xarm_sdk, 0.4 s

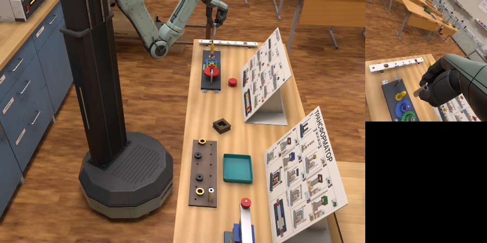R 335 427 230, 0 -1 -100, 52 86 -1, 6, tips 19 42 148, 31 68 150, 8 67 149, -14 51 67. Base. Camera 983 -1142 1053, -35 66 -66, 88 48 2
arm.set_servo_cartesian([334.7, 426.8, 229.6, -179.4, 0.2, 148.8])
arm.set_gripper_position(47)
arm.move_thumb(19.5, 42.0, 147.9)
arm.move_index(30.9, 68.2, 149.7)
arm.move_middle(7.8, 66.7, 149.4)
arm.move_ring(-14.2, 51.4, 67.4)
base.move(0.0, 0.0, 0.0)

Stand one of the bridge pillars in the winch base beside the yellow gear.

arm.set_servo_cartesian([304.1, 493.8, 191.8, -179.8, -0.1, 150.0])
arm.set_gripper_position(0)
arm.move_thumb(21.2, 55.1, 143.8)
arm.move_index(29.5, 61.1, 147.2)
arm.move_middle(7.2, 60.3, 146.2)
arm.move_ring(-14.3, 51.4, 67.3)
base.move(-0.1, 0.0, 0.0)
